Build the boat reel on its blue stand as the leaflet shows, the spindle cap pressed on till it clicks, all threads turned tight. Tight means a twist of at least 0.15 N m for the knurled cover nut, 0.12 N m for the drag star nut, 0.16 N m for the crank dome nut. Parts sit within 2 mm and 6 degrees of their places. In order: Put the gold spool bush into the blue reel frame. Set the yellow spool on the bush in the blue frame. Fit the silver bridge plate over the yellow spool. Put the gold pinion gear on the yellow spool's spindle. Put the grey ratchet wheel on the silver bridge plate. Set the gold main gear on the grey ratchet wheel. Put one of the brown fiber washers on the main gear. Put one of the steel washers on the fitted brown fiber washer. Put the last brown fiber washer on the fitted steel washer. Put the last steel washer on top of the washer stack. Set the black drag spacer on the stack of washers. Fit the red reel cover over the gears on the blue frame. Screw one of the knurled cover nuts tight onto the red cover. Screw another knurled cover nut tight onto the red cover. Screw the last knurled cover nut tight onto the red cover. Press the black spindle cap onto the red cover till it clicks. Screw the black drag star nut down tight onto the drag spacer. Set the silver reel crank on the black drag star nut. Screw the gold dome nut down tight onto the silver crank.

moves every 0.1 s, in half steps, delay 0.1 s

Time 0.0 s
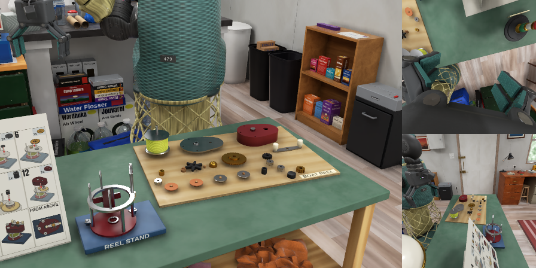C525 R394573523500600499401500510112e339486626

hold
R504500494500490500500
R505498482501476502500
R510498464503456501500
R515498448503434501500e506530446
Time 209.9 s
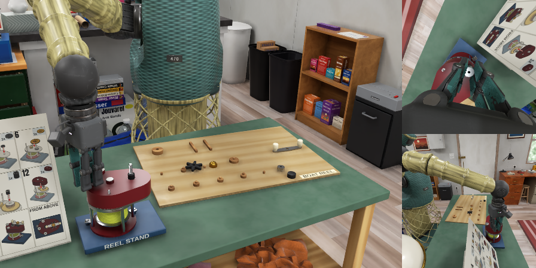C525 R439620445500600499438501578016e396525552

R498502501501610502500e530480503
R498502501501608502500
R498502501500608500500
R498502501500600500500e532484502
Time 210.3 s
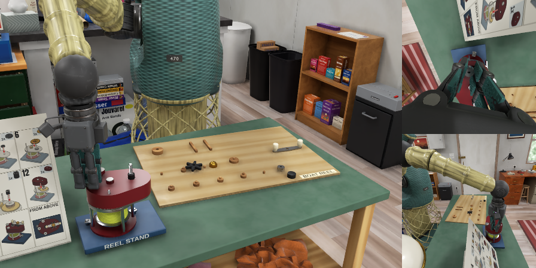C525 R439620445500600499524501597016e405520553

R498502501501584502500
R498502501501558502500
R498502501500526500500
hold
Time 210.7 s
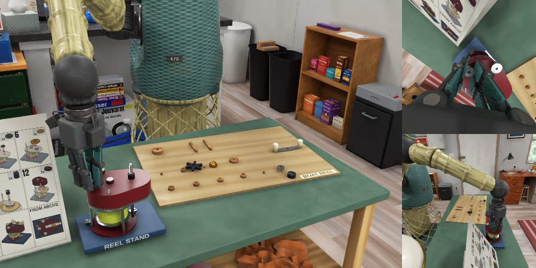C525 R439620445500600499563501578016e409518553

hold
R500500500500500500500
hold
hold
hold
R500500500500500500500
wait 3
R500500500500500500510
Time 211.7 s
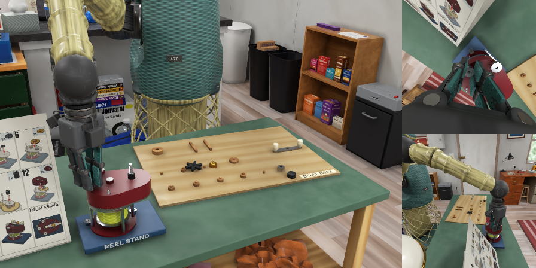C525 R439620445500600499563501577016e409517553

R500500500500500500508
hold
hold
hold
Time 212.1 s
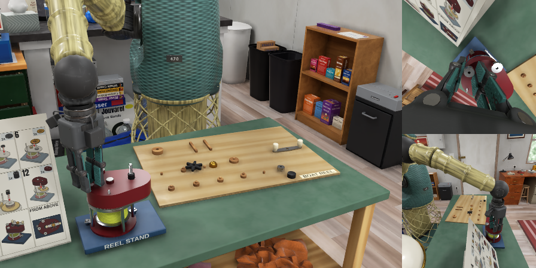C525 R439621445500600499563501577024e409517553

R500500500500488500500
R498500501501472502500
R498502501501448502500
R501500502500418500500e471516494
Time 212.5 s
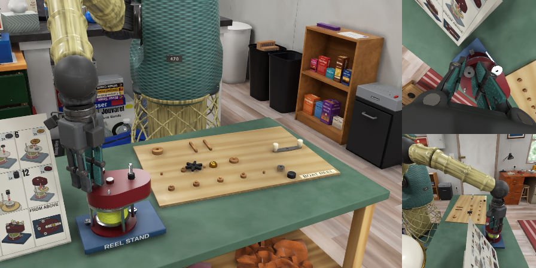C525 R439621445500600499551501586024e408518553

R501500502500400500500
R500500500500396500500
R503500501500394500500e466524494
R503500501500394500500
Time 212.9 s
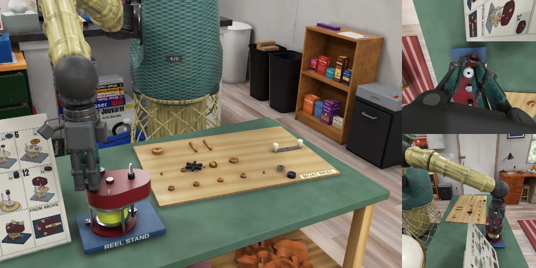C525 R439621445500600499481501598024e402521553

R500500500500394500500
R500500500501394502500e473524495
R503498501501394502500
R500500500500394500500
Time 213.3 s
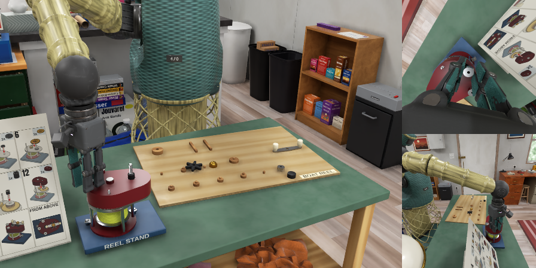C525 R439621445499600499417500556024e396526552

R500500500500394500500e476524496
R503500501500394500500
R500500500500394500500
R501500502500396500500e480524496
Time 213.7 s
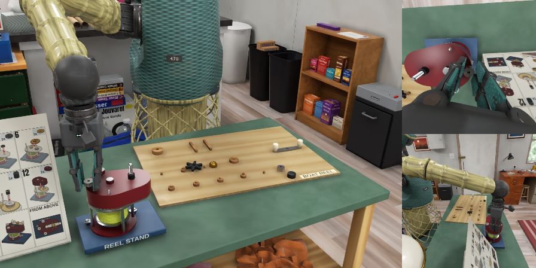C525 R439621445499600499404499471024e390531551

R503498501500396500500
R500500500500394500500
R500500500501394502500e484522499
R501500502500394500500
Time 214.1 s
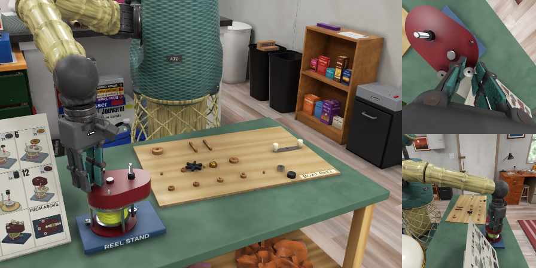C525 R439621445500600499445499417024e387535551

R500498500500394500500
R500498500500394500500e489520496
R503500501500394500500
R500500500500394500500
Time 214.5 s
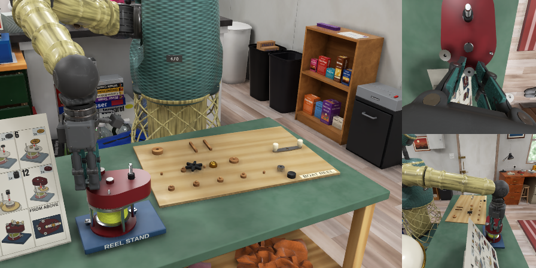C525 R439621445500600499520499402024e384539550

R500498500500394500500e490518498
R502500499498394501500
R502502499498396501500e490518498
R501498502500396500500
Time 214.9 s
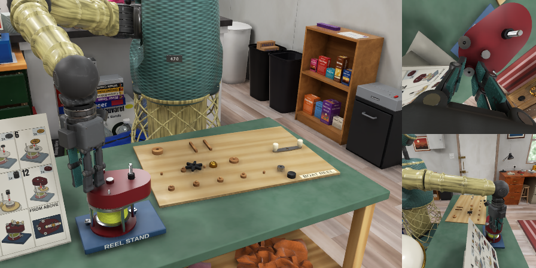C525 R439621445500600499589500454024e382544550

R499498503500412500500e490516498
R500500500500438500500
R502502499500466500500
hold
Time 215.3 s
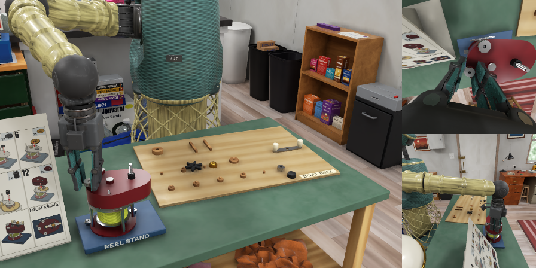C525 R439621445500600499600500499024e380546550

hold
R501498502500500500484
hold
hold
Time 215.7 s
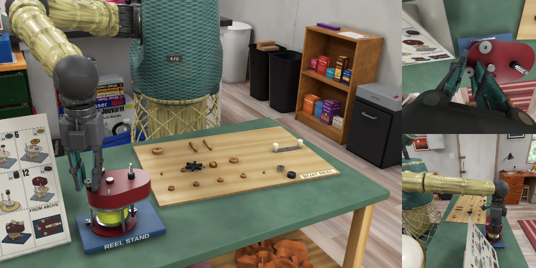C525 R439621445500600499600500502017e380546550

hold
hold
R500500500500530500500e512474503
R501500502500574500500e541432503
R500500500501602502500e548426508
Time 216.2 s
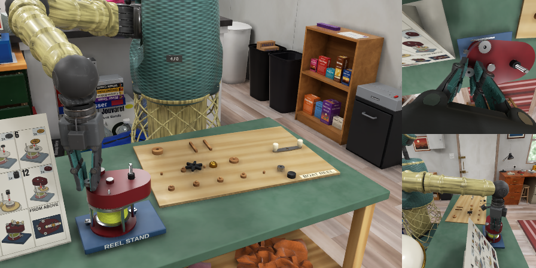C525 R439621445501600499599499486016e384539550

R500500500501608502500
R500500500501608502500
R500500500501608502500
R500500500500608500500e519480502
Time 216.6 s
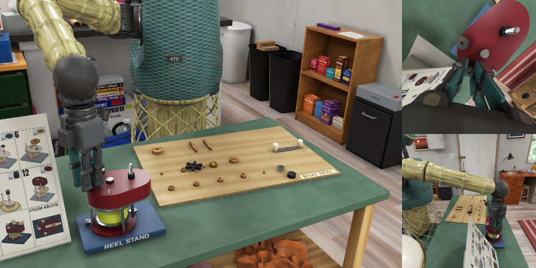C525 R439621445500600499567499426016e389532551

R500500500500606500500
R498500501500608500500
R498500501500610500500e525478501
R500500500501612502500
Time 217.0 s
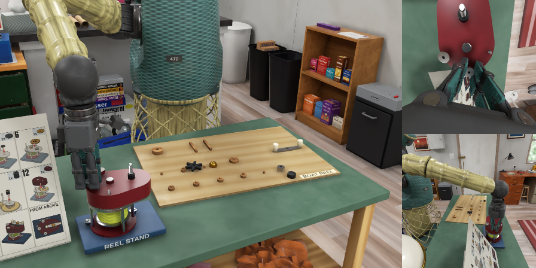C525 R439621445500600499494499400016e394527552

R498500501503612501500
R498500501500612500500e528480502
R498500501500612500500
R498500501500612500500
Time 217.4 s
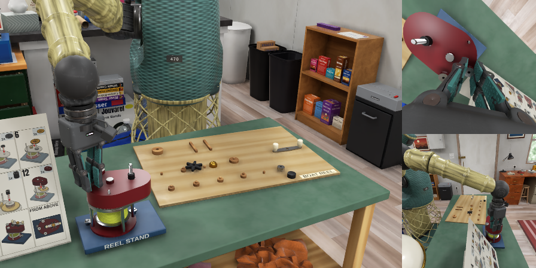C525 R439621445500600499416499446016e401522552

R498500501501612502500e537480503
R498500501501612502500
R498500501501612502500
R498500501501614502500
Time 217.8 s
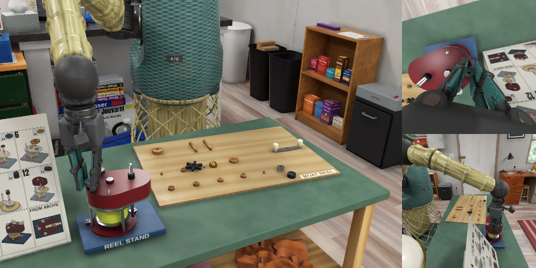C525 R439621445500600499403500526016e409518553

R498500501501614502500e540486505
R498500501501612502500
R496500502500612500500
R498500501500612500500
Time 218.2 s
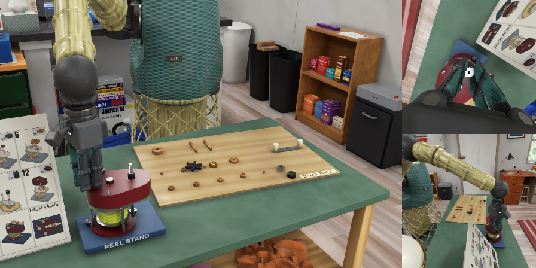C525 R439621445500600499455501589016e418514554

R498500501503612501500
R498500501503612501500e546498503
R496500502501612502500
R496500502501606502500
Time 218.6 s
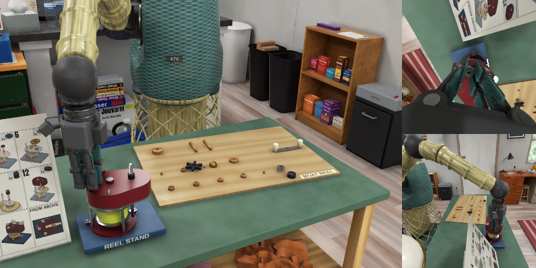C525 R440621445501600499526500597016e426514555

R496500502501588502500
R496500500501562502500
R496500500501532502500
hold
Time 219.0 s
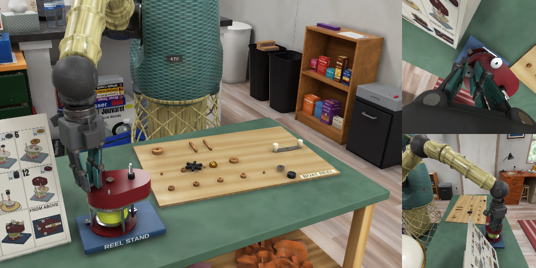C525 R440621445501600499581500559016e435513555

hold
R500500500500500500500
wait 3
R500500500500500500500
hold
hold
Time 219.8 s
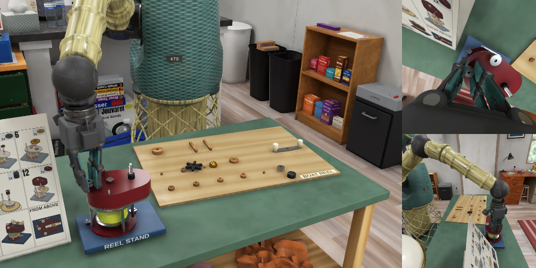C525 R440621445501600499582500557016e435513555

hold
hold
R500500500500500500510
R500500500500500500508
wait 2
R501498502500492500500
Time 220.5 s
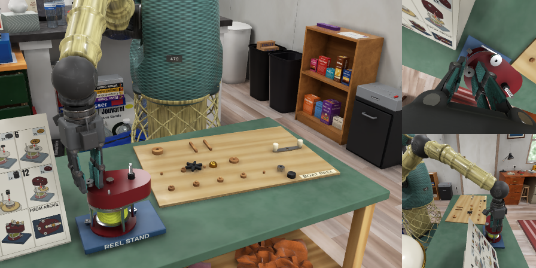C525 R440621445501600499582500557024e435514555

R498500501499476503500
R496502502499452503500
R498502501500422500500
R500500500500402500500
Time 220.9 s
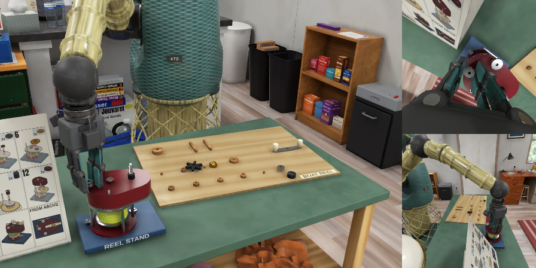C525 R439621445500600499570501571024e433513555

R500500500500396500500
R503498501500394500500e451506494
R501498502500394500500
R500498500500394500500
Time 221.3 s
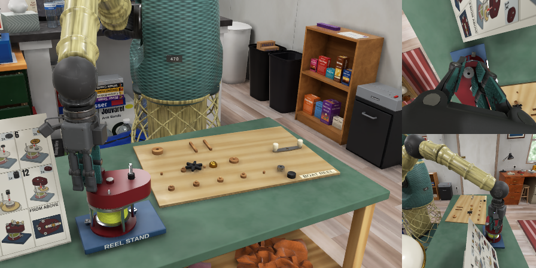C525 R439621445500600499492501600024e421514554

R502500499500396500500
R502500499500396500500e455514495
R501500502500394500500
R498500501500394500500
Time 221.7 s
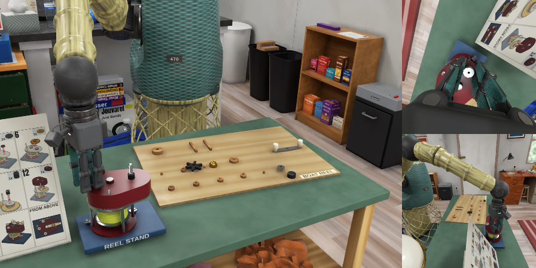C525 R439621445500600499424500565024e412517554

R501500502500394500500
R503498501500394500500e460518495
R502498499500394500500
R500500500500396500500
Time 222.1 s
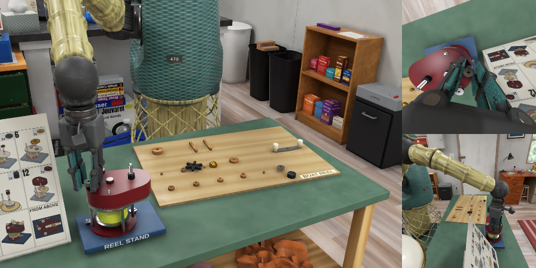C525 R439621445500600499400500502024e406519553

R500502500500396500500
R503498501500394500500e467522496
R501498502500394500500
R500500500500394500500
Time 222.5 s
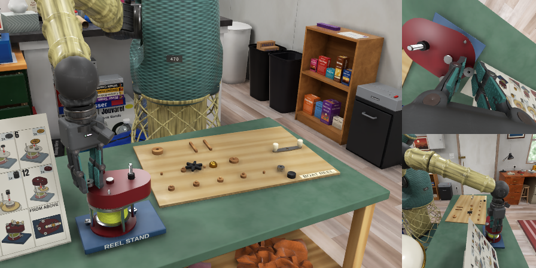C525 R439621445500600499435499424024e398524552

R500500500500394500500
R503498501500394500500e471524496
R501500502500396500500
R500502500500396500500
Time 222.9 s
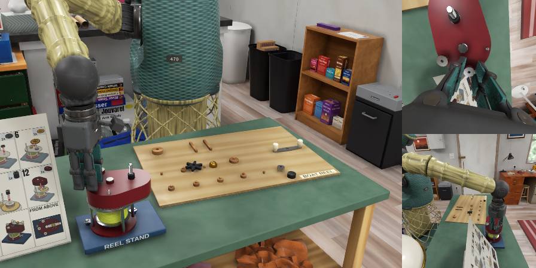C525 R439621445500600499508499400024e392529551

R502500499500394500500
R500498500500394500500e479524497
R500498500500394500500
R500500500500408500500
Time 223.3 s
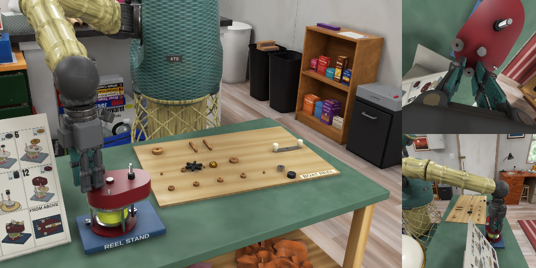C525 R439621445500600499576500435024e388534551

R501500502500434500500
R503500501500462500500
R502498499500484500500
R500500500
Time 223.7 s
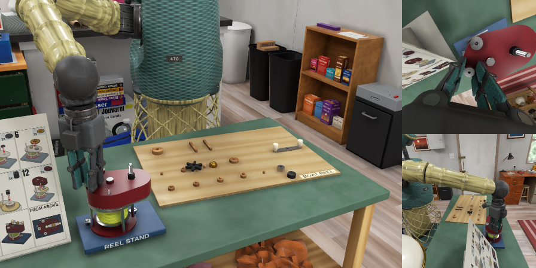C525 R439621445500600499596500473024e387535550

hold
R501498502500500500484
hold
hold
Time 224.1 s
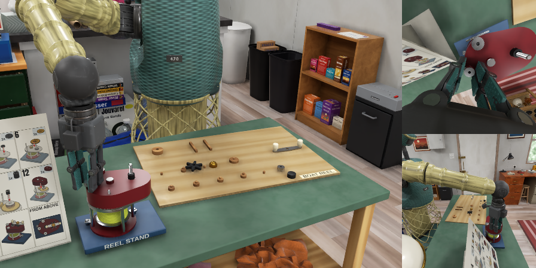C525 R439621445500600499597500474017e387535550

hold
R500500500500520500500e496502502
R500500500500562500500
R500500500500594500500
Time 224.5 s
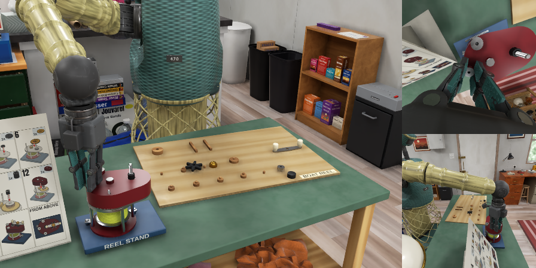C525 R439621445500600500593500463016e388535550

R500500500498606501500e515480504
R500500500498608501500
R500500500500606500500
R500500500500606500500
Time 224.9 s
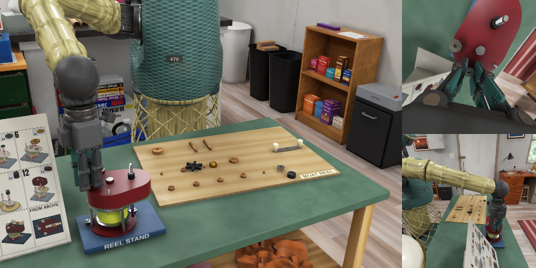C525 R439621445500600499540499408016e392530551

R500500500500610500500e521478503
R500500500500612500500
R498500501501612502500
R498500501501612502500e528480502
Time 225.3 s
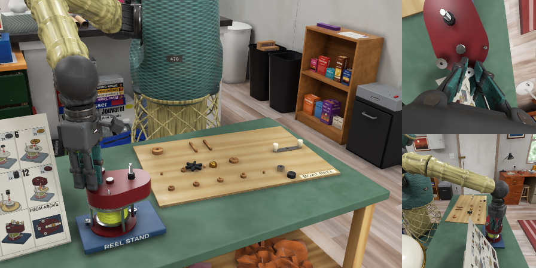C525 R439621445500600499460499408016e397525552

R500500500501612502500
R498500501500612500500
R498500501500612500500
R498500501501612502500e535482503
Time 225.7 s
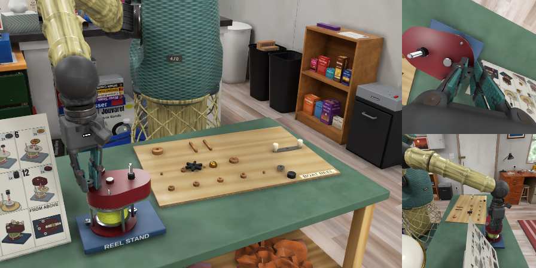C525 R439621445500600499409500458016e402522552

R498500501501612502500
R498500501500612500500
R498502501500614500500
R498502501501614502500e543486506
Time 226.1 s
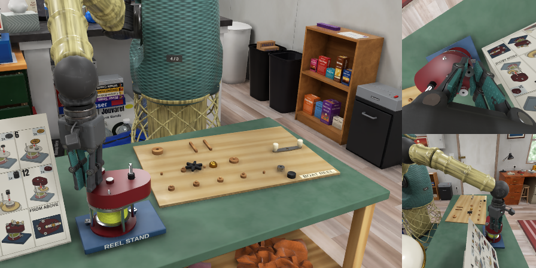C525 R439621445500600499413501548016e412517553

R498502501501612502500
R498502501501612502500
R498502501501612502500
R498502501501612502500e546494503
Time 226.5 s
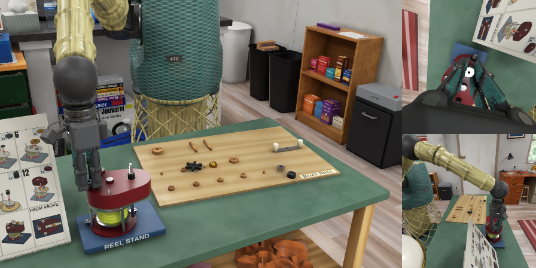C525 R439621445500600499468501595016e419515554

R498502501501612502500
R496502502500612500500
R498502501500612500500
R497500499503608501500
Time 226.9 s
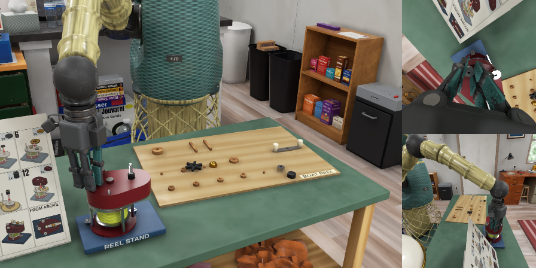C525 R440621445500600499557501582016e432513555

R497500499503592501500
R496500500501570502500e528504502
R496500500499538503500
hold
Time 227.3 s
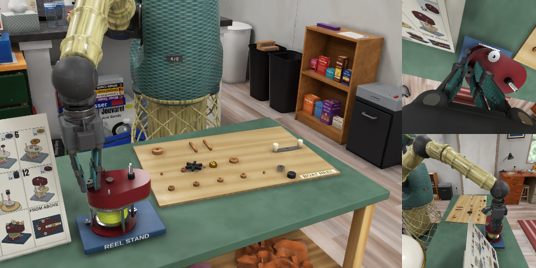C525 R440621445501600500593499538016e437514555

hold
R500500500500500500500
hold
hold
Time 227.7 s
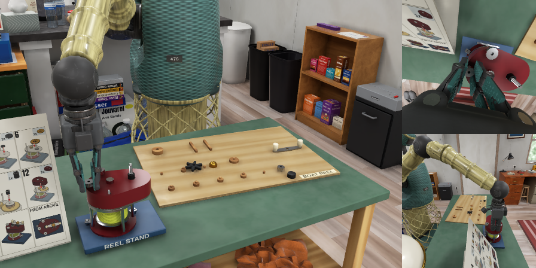C525 R440621445501600499595500532016e438514556

hold
hold
R500500500500500500500
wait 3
R500500500500500500510
R500500500500500500508
hold
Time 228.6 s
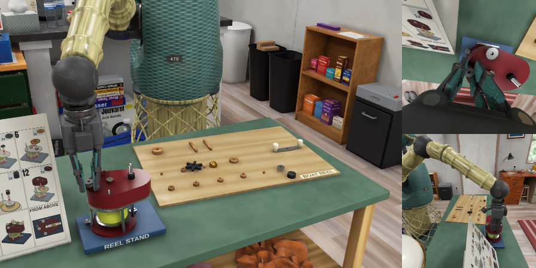C525 R440621445500600499595500531024e438514556

hold
R501498502500494500500
R498500501498478501500
R497502499498458501500
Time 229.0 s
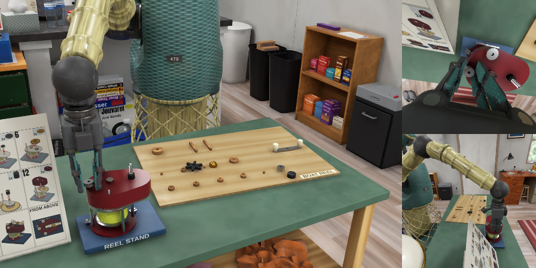C525 R440621445500600499594500535024e438514556

R498502501501426502500
R501500502501400502500
R501498502500390500500
R500498500500390500500e446502494
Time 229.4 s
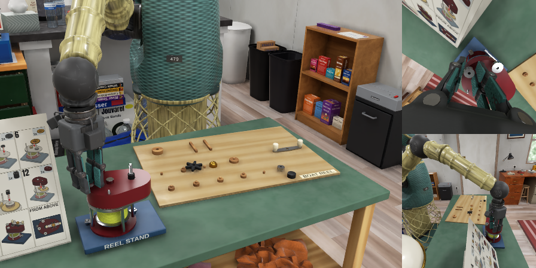C525 R439621445500600499549501587024e430513555

R500500500500390500500
R500500500500390500500
R501498502500390500500
R501498502500390500500
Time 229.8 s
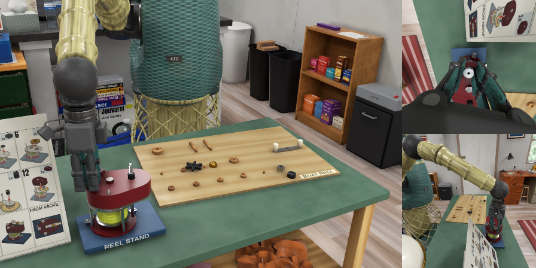C525 R439621445499600499470501595024e420514554

R502500499502388499500e451516494
R502502499502388499500
R500502500500390500500
R501498502500390500500
